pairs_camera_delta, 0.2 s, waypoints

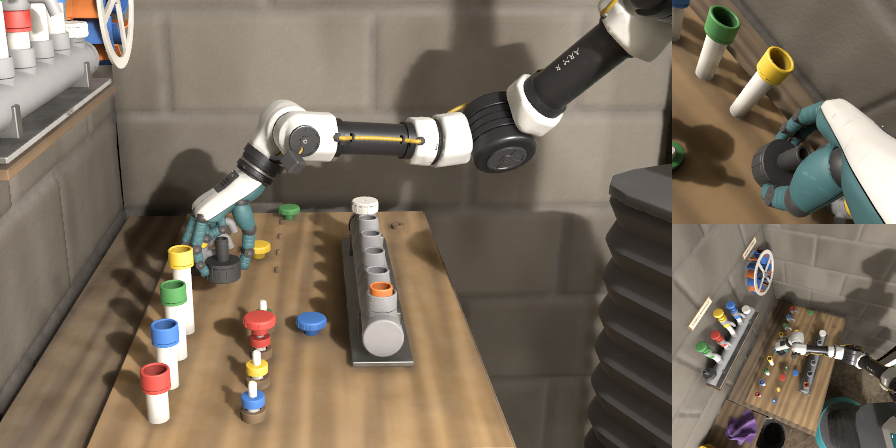R -168 58 1258, -1 95 33, -94 10 -31, 44, tips 15 16 125, 23 75 125, 6 76 125, -10 42 56, -22 41 51. Base. Camera 552, 0 -94 -33

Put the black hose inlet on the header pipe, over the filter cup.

position x=+1 y=-24 z=-9 grip=-14 thumb thumb_x=+1 thumb_y=+19 thumb_z=-4 index index_x=-1 index_y=-10 index_z=-2 middle middle_x=+0 middle_y=-9 middle_z=-3 ring ring_x=+0 ring_y=+0 ring_z=+0 little little_x=+0 little_y=+0 little_z=+0 | base forward=+0 left=+0 turn_left=+0.0
